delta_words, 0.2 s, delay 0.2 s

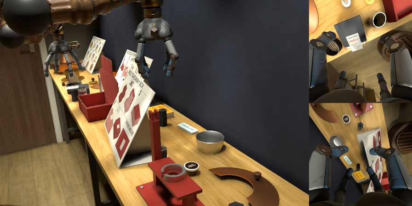R -8 240 1016, 0 100 0, -72 0 69, 86, tips 0 -62 180, 51 0 183, 0 43 182, -52 0 183. L -563 376 1717, 0 100 0, 66 0 -75, 166, tips 0 91 184, 105 0 179, 0 -95 183, -105 0 179. Base. Camera 566, -2 34 94, 100 6 0

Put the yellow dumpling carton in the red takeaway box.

R right 0 close 21t500502499i495500497m500480492r505500497 L tipaway 0 close 30t500491500i492500501m500523503r508500501
